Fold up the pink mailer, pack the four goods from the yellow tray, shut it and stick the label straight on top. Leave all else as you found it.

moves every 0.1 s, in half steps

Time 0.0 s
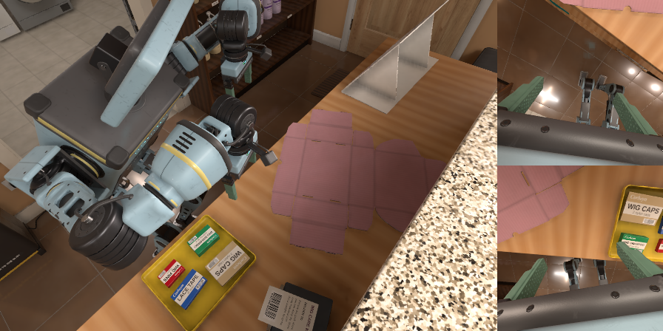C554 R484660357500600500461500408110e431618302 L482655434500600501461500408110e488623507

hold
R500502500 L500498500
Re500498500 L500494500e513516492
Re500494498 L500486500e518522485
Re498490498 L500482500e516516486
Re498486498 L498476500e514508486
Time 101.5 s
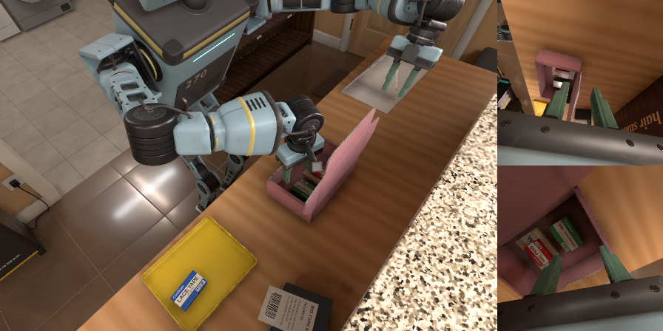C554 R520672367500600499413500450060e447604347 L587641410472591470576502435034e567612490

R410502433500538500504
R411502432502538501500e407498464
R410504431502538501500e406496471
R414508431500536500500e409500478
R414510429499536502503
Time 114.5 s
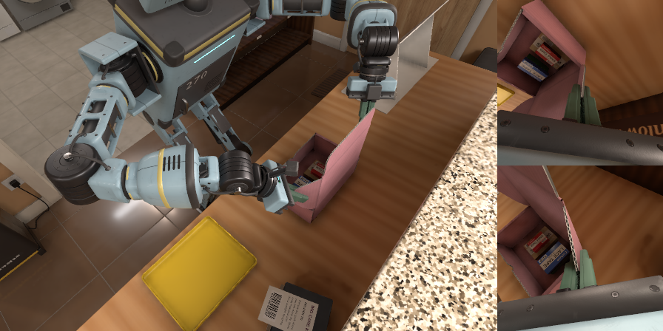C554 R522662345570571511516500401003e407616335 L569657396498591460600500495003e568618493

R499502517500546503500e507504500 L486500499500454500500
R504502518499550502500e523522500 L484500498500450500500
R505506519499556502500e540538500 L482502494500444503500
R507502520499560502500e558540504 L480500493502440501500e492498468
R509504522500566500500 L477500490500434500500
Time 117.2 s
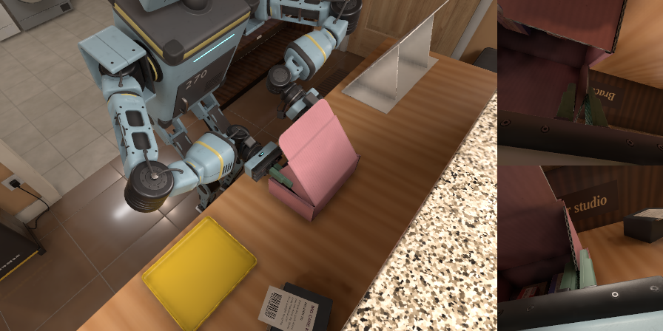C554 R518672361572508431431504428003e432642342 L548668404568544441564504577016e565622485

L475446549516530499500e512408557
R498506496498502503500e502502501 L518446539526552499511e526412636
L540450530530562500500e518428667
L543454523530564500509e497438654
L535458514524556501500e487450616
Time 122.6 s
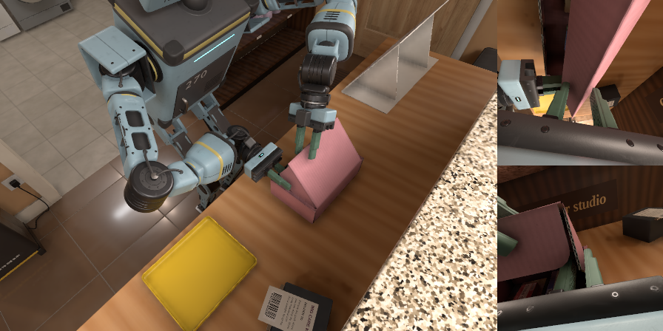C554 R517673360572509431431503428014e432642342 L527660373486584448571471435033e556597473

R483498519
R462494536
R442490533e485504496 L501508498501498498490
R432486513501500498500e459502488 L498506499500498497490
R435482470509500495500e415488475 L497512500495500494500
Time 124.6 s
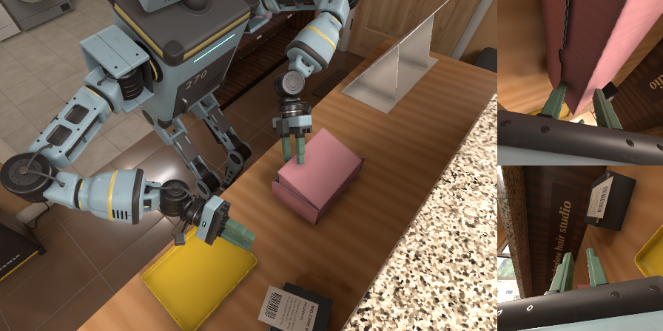C554 R490668318587519454466590472022e370631343 L521674378505573432561444444042e556599473

R495506476510498493500e486530512 L498504503511500511508
R496504472510498493500e489532511 L498502503511500511500
R497506468513498493500e490536513 L495502504513500513500e500498500
R496506466515500491500e493536512 L495502504512500514500
R496506466515500491500e496534512 L496504505512500514500e503508502
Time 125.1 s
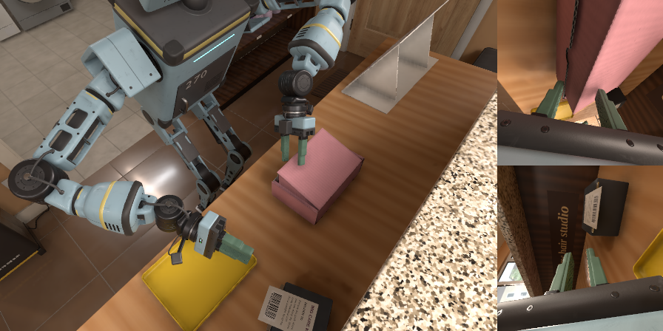C554 R489669310589518458472595483022e367640347 L520674379496580440567458439050e555596472

R496508466512498491500e500532510 L496504505513500513500e506514502
R495508461515498491500e504530508 L495504504513500515506
R493516437525498484500 L494510505520500523500
R491518420531498479500 L492514507528500529500
R493514444523498487500 L492522507530500530500
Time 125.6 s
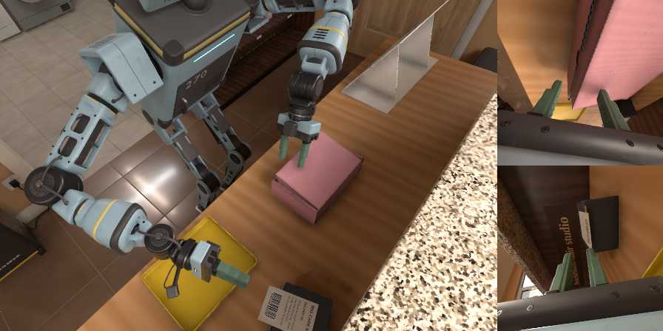C554 R487673295592515463485599502022e369651349 L519676381480587455573482434057e557603472

R499502482 L494524505525500527500
L496526502515500517500
L499526502505500506500
L499518502
L499504502
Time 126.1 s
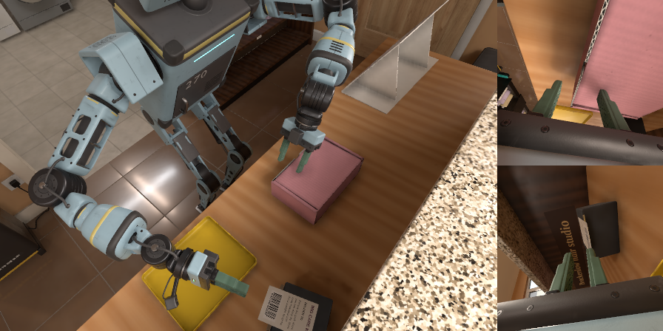C554 R487673293592514464487599505022e370651349 L518681381469588464574499433056e558611471

L506468502501506496500
L515430504499518492495
L535430507493538480500
L554460509490560470497
L562480508488570463500
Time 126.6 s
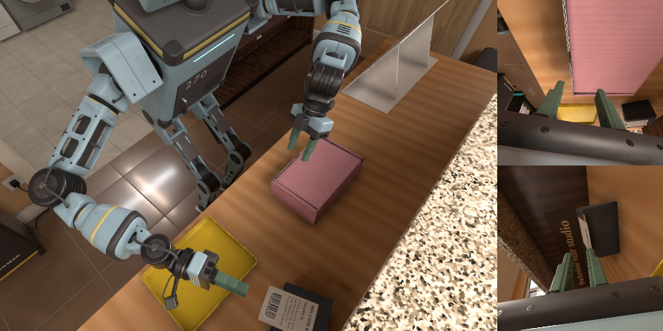C554 R487673293592514464487599505022e370651349 L525668383472591469552487415049e558607473

L565486507486572462497e503492510
L565486510486570462500
L565486510486570462497
L564488509488572463500
L564490509489572461497
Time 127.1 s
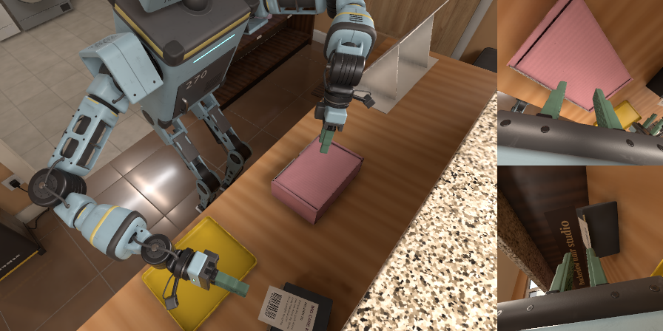C554 R487673293592514464486599505022e370651349 L543665385486595472480470407043e560606476

L564490509488570460500
L560488508487566465500
L536492505493542480500e505492516
L513498503499516492500e501494506
L500500500500502497500e500498503
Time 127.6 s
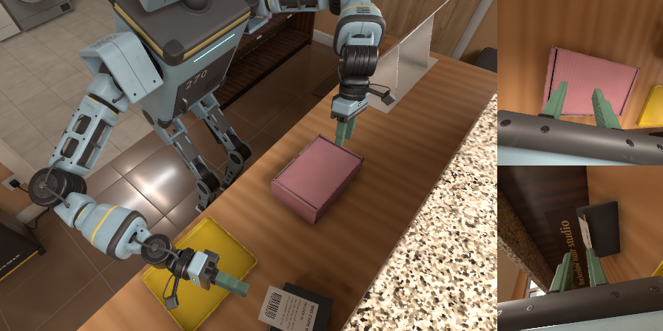C554 R487673293592514464487599505022e370651349 L555662387496595469435474429040e562605480

hold
R500500500
R501502498
R512516494
R526528489
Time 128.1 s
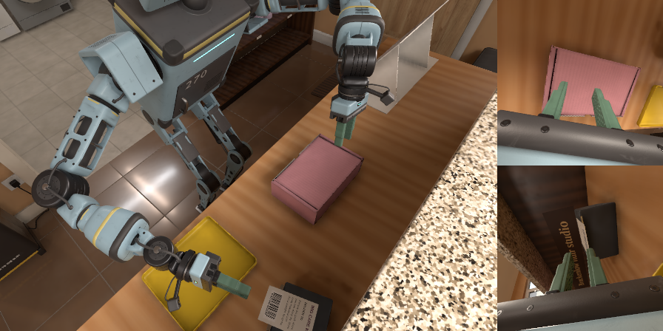C554 R488675292592514464487599505022e371652349 L554663387496595469435474429040e562605480

R534530486
R537524485
R539514485
R539506485
R525500491
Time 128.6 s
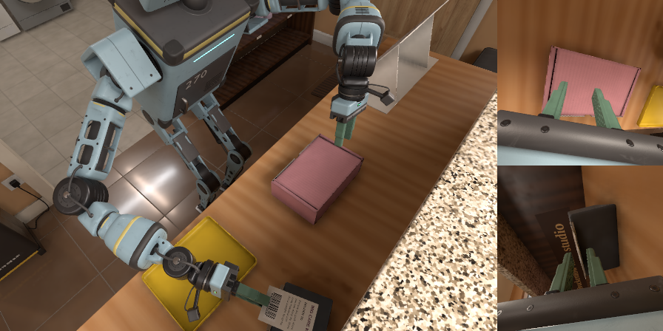C554 R499680288592514464487599505022e382657346 L554663387496595469435474429040e562605480

hold
R498500499
R498500499500500500478
R500500500
hold
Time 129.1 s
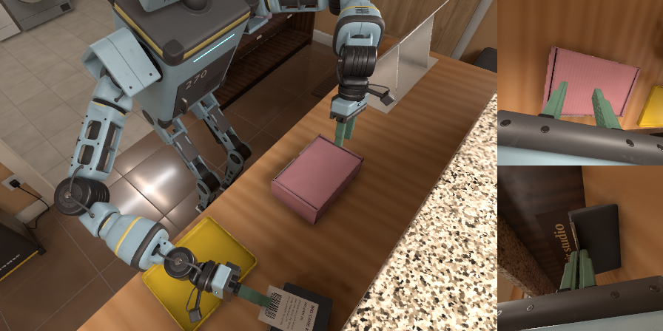C554 R500680288592514464487599505002e383657346 L554663387496595469435474429040e562605480

hold
hold
hold
hold
hold
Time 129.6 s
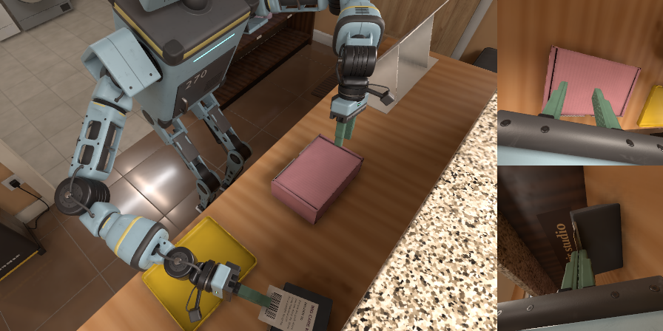C554 R500679288592513464488599505000e383657346 L554663387496595469435474429040e562605480

R499506502
R496494502
R491478505
R479448524500502500500
R470432545500506500500e445468506
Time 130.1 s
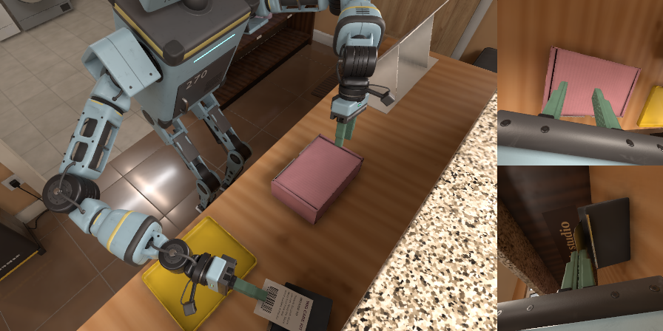C554 R498673290592514463487599505000e379652345 L555663387496595469435474429040e562605480

R490450573500510500500e459512521
R509472603500514503500e474550533
R520490611500516503500e498568536
R525496605498518499500e519576535
R526500604498518499500
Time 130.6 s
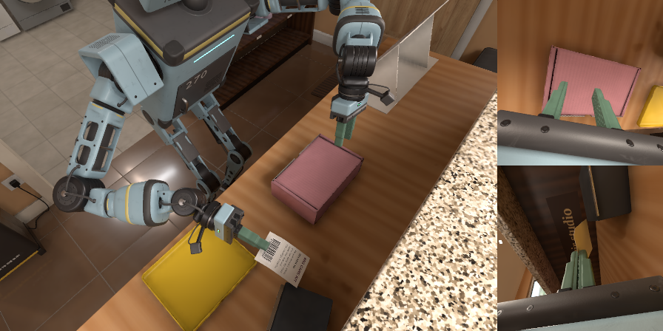C554 R500666318585514450488599507000e376664353 L554663387496595469435474429040e562605480

R528502602500518500500
R529502603500516500500e560578544
R532502603500516500500e570574546
R536502601500514500500e580570554
R539502603500512500500e587566561
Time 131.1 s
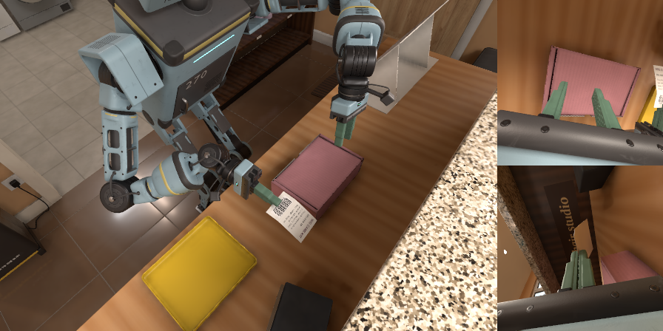C554 R508666345577514438489599509000e393685365 L554663387496595469435474429040e562605480

R545504603500510500500e590558567
R550504599500508500500e590548569 L500500500
R557504597500506500500e589536568
R562506593e586526566
R566508591e581516562
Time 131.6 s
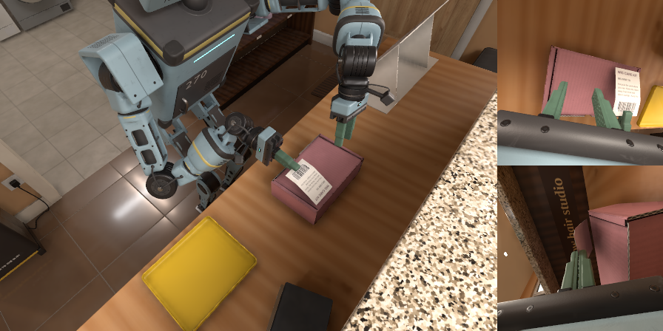C554 R521667369573514433490599510000e417697384 L554663387496595469435474429040e562605480

R562506583e572508558
R538502549
R512502517
R500502500
hold
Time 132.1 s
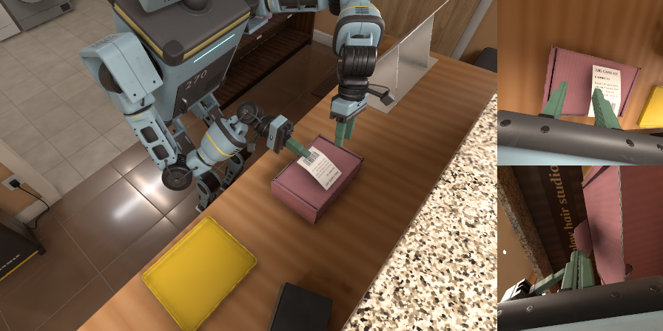C554 R529668380573514433490599510000e427698392 L554663387496595469435474429040e562605480

hold
hold
hold
R500502497
hold
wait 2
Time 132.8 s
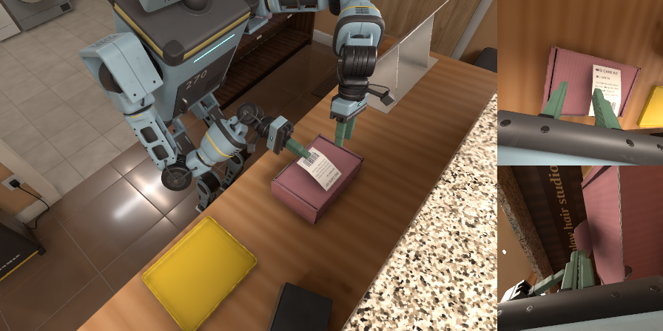C554 R529668380573514433490599510000e426698392 L554663387496595469435474429040e562605480

R490514500499502502500 L469508481511502499490
R481526498 L444516465521502499500
R484520495500502500500 L452514471517502498500e471512440
Le492528481
Le506534499
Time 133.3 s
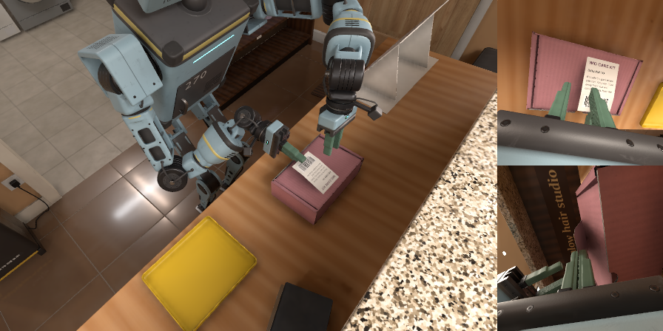C554 R527672379572514432490599510000e423699392 L546665382497598480434483427030e556608469

Le506534499
R500504500 L494502495503500500490e499534494
R497518500 L469510478511500499500e473522454
R495528504 L444520465522502497500
R494520501 L441536465526502495500
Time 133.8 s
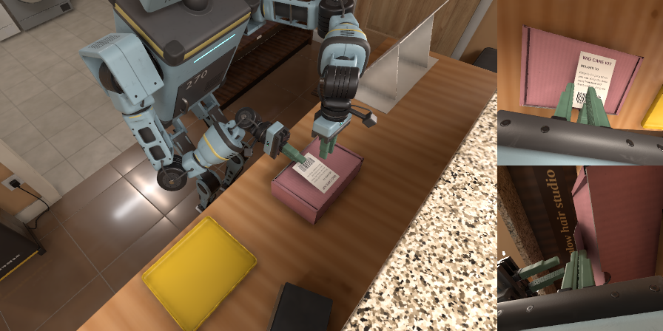C554 R527675380572514432489599510000e421700393 L541667378497599488433489426020e551615461

R497508500 L455552476525502494500
L479554489515500497500
L494548498
L500542500500500500500
L501534498
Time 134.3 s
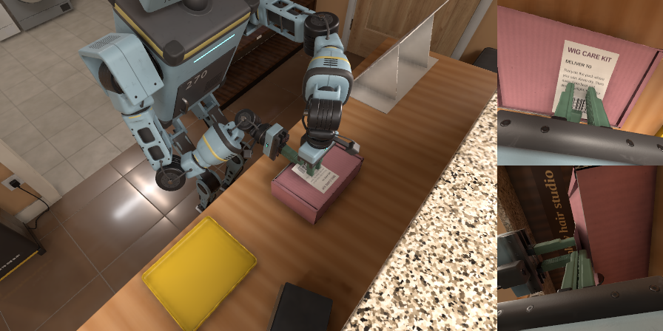C554 R526677380572515432489599510000e421700393 L535679375500600500433500426020e542620451

L505524494
L513520487
L529516472
L543516460
L549518459
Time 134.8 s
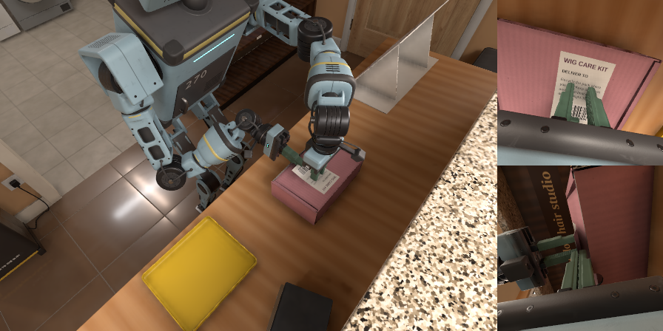C554 R527677379571517432488599512000e421700393 L538680371498600501432500427020e536622446

L546516463
L531516476
R496498505498500499510
R496496505 L516516492
R495494506
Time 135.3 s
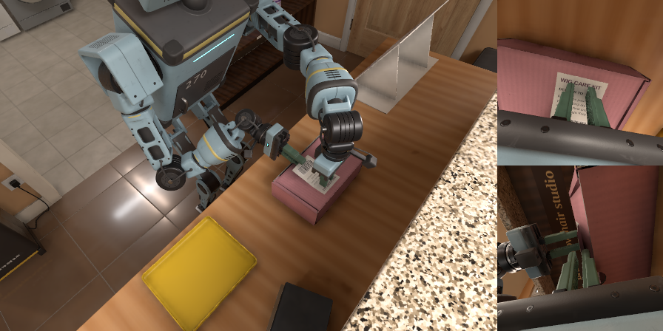C554 R526675380572514432490599510010e421700393 L543680366499600501433500426019e527623441

R495498506e498500496
R491498508
R479498517
R472498526
R481498518
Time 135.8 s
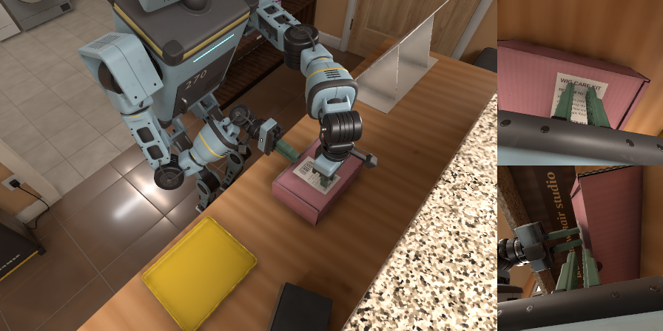C554 R521674384572514432490599510010e418701395 L543680366500600500433500426020e528623441

hold
Le501516498
R504500498 L507506498
R504492498 L507486498
R501486498 L499470504499500502510
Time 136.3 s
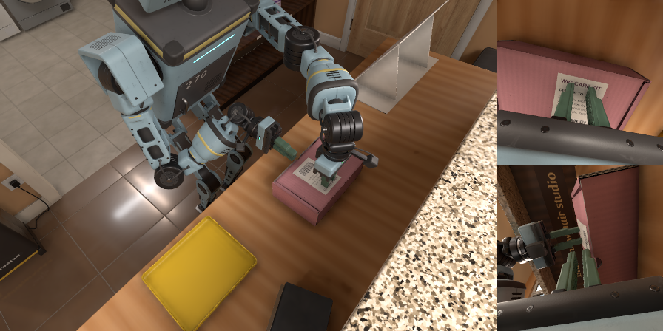C554 R521673385572514432490599510010e418701396 L544679366500600500433501426020e528623441

L481470518
L470482530
L466490532500500500510
L456498541e550510541
L440506555
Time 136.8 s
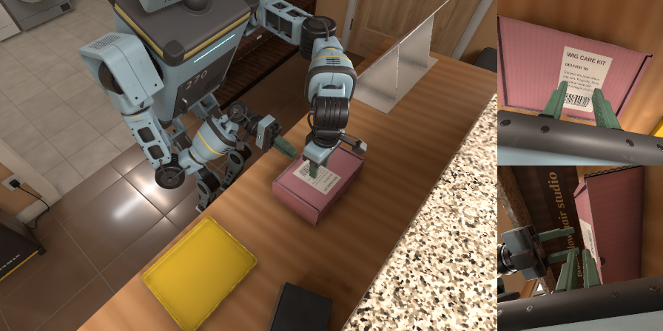C554 R521672385572514432490599510010e419701396 L536675373500600500433500426040e541622450

L449514549
L471520528
L488530509
L497538500
L500528500
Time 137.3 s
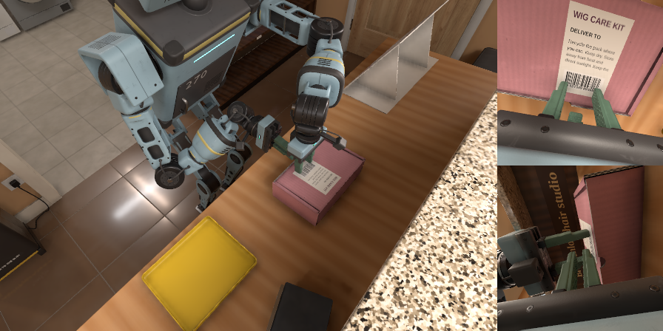C554 R521672385572514432490599510010e419701396 L528681380500600500433500426040e546626455

L500516500
hold
hold
R480486467508500509500e495494474 L500488500
R457472434517500518508e491486453 L504464505499500502506
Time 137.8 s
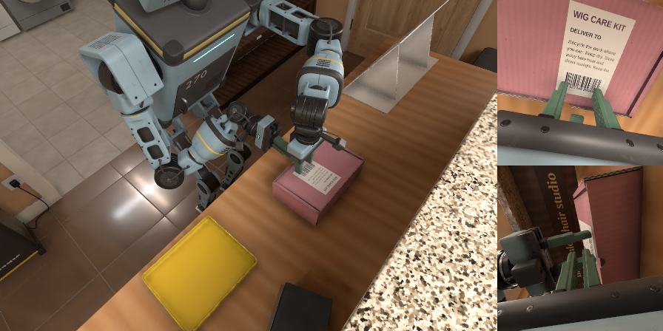C554 R519671383571518432487598512010e418700394 L528681381501600500433501426040e546626455

R447466421520498520500e491482445 L522452524495500504500
R447468421520498520521e493480447 L542458550492500504507
R453470421518500519500e494476445 L554464564490500503500
R455472420517500518520e495472444 L554462564490500503506
R455474417515500517500e494470445 L552464563490500503500
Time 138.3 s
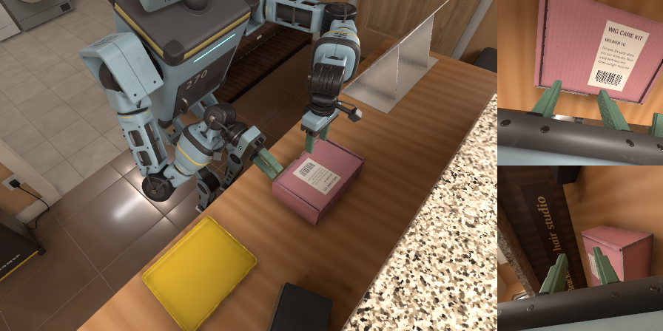C554 R507663363567539438471592527040e416694378 L537670391499600494433494426057e559622471

R453474416515500517522e494468445 L552464563490500503506
R455474417515500517500e493466447 L552466563490500503500
R458476423516500515500e494466452 L552466563492500504506
R474484452 L551466562492500504500
R491496485503500502500 L549468558492500504500
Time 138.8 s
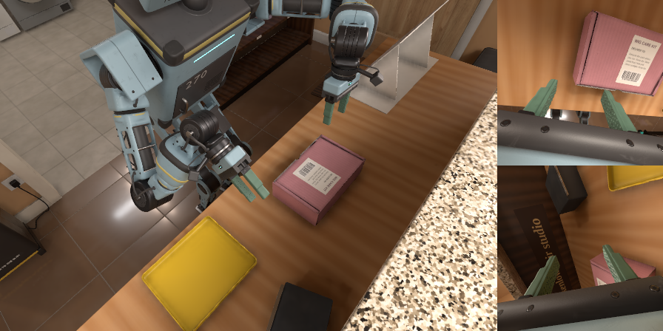C554 R495657341561557444458582539070e414686366 L551660409496599484433485427070e568620494

R500500500 L530482536
L510494513
hold
L500500497
hold
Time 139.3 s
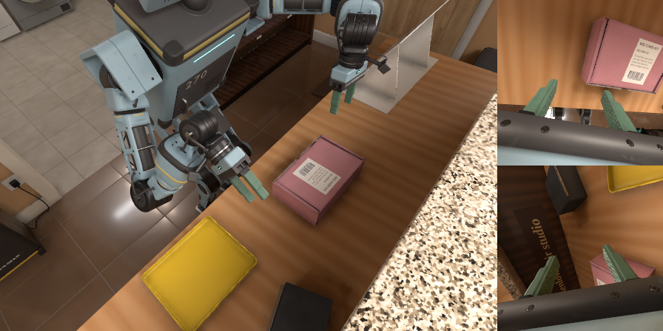C554 R494657341561557445458582539070e414686366 L557657415494598482433483428070e570619499

L500500500498498499500
hold
L500500500500500500500
hold
hold
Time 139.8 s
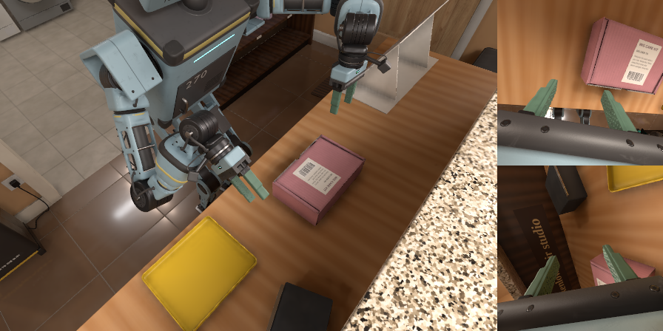C554 R494657341561557445458582539070e414686366 L557657415495598481434482427070e570619500

hold
hold
hold
hold
hold
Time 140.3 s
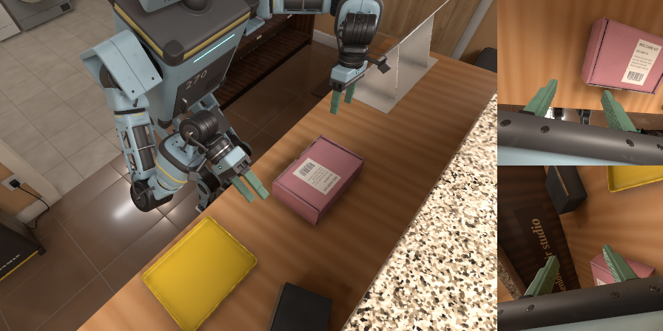C554 R494657341561557445458582539070e414686366 L557657415495598481434482427070e570619500

hold
hold
hold
hold
hold
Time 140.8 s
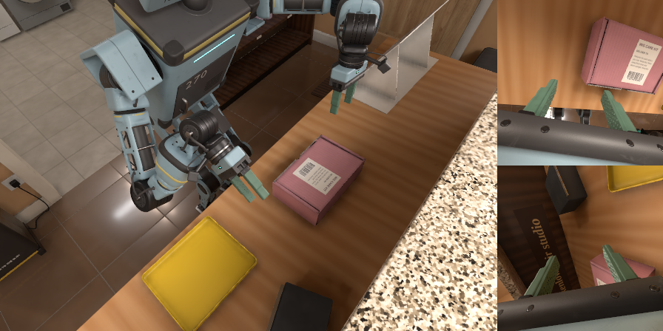C554 R494657341561557445458582539070e414686366 L557657415495598481434482427070e570619500

done
